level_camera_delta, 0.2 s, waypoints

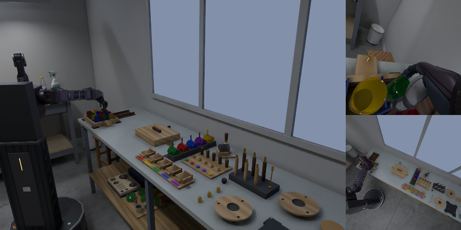R -667 662 2230, 2 100 -1, 15 1 99, 58, tips 13 4 105, 20 74 105, 5 75 106, -8 34 53, -18 33 48. Base. Camera 732, -1 31 95, 100 2 0

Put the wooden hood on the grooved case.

R500459500500500500499t500500500i500500500m500500500r500500503l500500501 B500500500
